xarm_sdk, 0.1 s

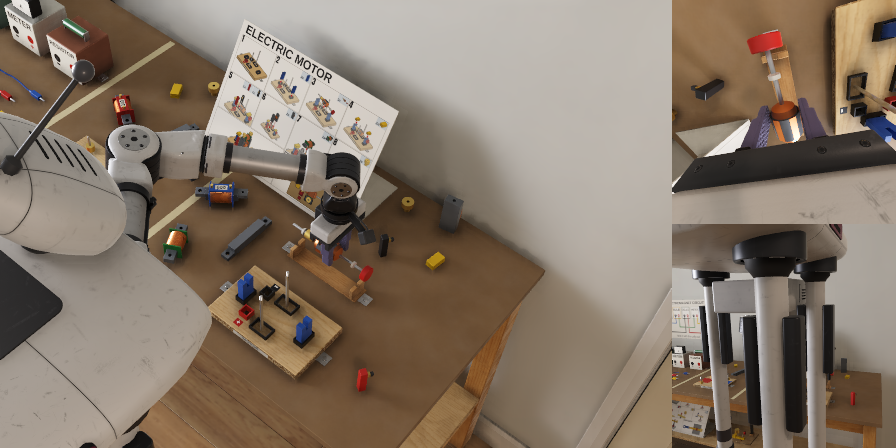R 740 -7 889, 0 0 -100, -100 1 0, 39. Base. Camera -135 -620 2277, 52 37 -77, 63 -78 5
arm.set_servo_cartesian([740.1, -6.5, 888.7, -179.8, 0.1, -90.5])
arm.set_gripper_position(305)
base.move(0.0, 0.0, 0.0)

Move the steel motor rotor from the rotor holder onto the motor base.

arm.set_servo_cartesian([735.9, -6.4, 943.2, -179.7, 0.1, -90.5])
arm.set_gripper_position(229)
